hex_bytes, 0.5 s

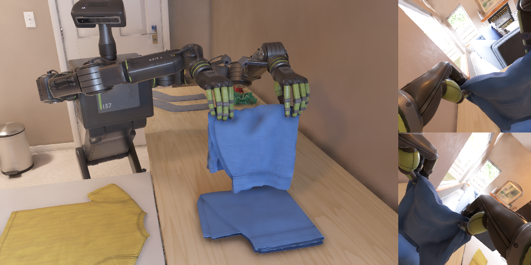R 72 338 864, 21 89 -41, 39 -46 -80, 2, tips 15 32 124, 22 50 126, 2 49 126, -13 48 122, -28 49 109. L 242 341 882, 9 89 -44, -18 45 88, 3, tips 15 -31 124, 21 -49 125, 4 -50 127, -13 -48 122, -28 -49 109. Base. Camera 1423, -1 41 91, 100 2 0

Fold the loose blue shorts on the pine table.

7F981F7F5800800800FFF8008008008008008008008008008008008008008008007FC7EA7E7800800800FFF7FE7F47F5800800800800800800800800800800800800800800800
